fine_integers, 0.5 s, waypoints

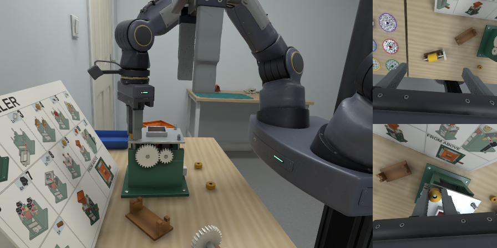R 520 -22 159, 0 0 -100, 42 -91 0, 24. L 438 269 325, 0 0 -100, 0 -100 0, 110. Base. Camera 490 552 345, -16 -95 -27, -99 15 6
52032,-2238,15884,-30668,-6723,6,2418,43840,26919,32475,31403,-6,-31,11000,0,0,0

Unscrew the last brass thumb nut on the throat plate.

52019,-2253,15897,-22441,-21960,42,1215,43829,26925,32476,31406,-6,-44,11000,-4,-4,-1
